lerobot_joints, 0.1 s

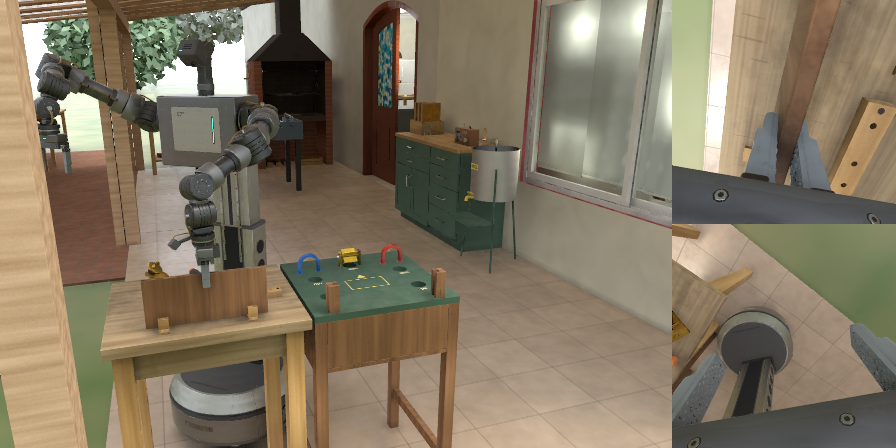R joints 131 40 -128 108 -72 26 152, 500 -332 404, 0 0 -100, 0 -100 0, 110. L joints 85 27 -115 53 -65 12 70, 634 361 130, 0 0 -100, -77 -64 0, 12. Torso joints 881. Base. Camera 1910 1307 747, -89 -37 -28, -38 92 -1
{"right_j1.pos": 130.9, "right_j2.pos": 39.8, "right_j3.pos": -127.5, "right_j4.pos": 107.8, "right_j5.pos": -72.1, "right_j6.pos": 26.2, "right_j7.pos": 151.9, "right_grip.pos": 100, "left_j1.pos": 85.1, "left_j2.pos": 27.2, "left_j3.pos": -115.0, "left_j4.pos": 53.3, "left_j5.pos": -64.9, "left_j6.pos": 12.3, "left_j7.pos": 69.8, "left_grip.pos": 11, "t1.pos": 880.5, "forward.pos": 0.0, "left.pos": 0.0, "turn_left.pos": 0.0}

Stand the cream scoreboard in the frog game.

{"right_j1.pos": 131.1, "right_j2.pos": 40.0, "right_j3.pos": -127.5, "right_j4.pos": 108.2, "right_j5.pos": -72.2, "right_j6.pos": 26.1, "right_j7.pos": 152.0, "right_grip.pos": 100, "left_j1.pos": 89.5, "left_j2.pos": 29.3, "left_j3.pos": -113.3, "left_j4.pos": 58.3, "left_j5.pos": -69.2, "left_j6.pos": 11.8, "left_j7.pos": 71.2, "left_grip.pos": 0, "t1.pos": 880.7, "forward.pos": 0.0, "left.pos": 0.0, "turn_left.pos": 0.0}
